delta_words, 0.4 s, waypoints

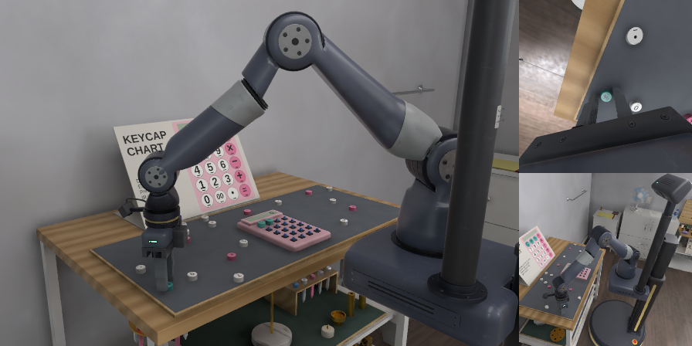R -184 444 827, 0 100 0, 11 0 99, 30. Base. Camera 474, 0 26 97, 100 -1 0

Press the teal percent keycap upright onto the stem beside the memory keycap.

R left 1 down 7 tipaway 0 close 30 B500500500
